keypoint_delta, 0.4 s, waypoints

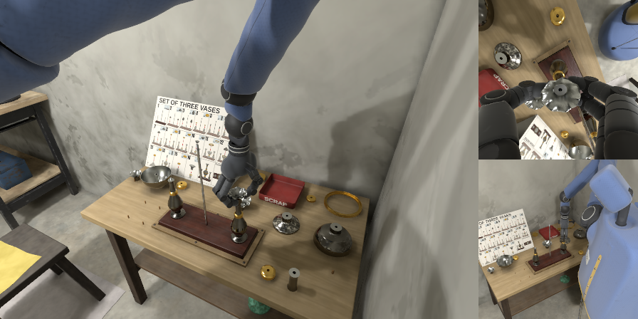R -12 572 652, -2 100 -1, -86 -2 -51, 24, tips 0 -24 158, 15 22 160, -15 23 160. Base. Camera 1493, -1 54 84, 100 2 0

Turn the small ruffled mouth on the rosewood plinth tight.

R498500502473499514530500482t500500500i500500500m500500500
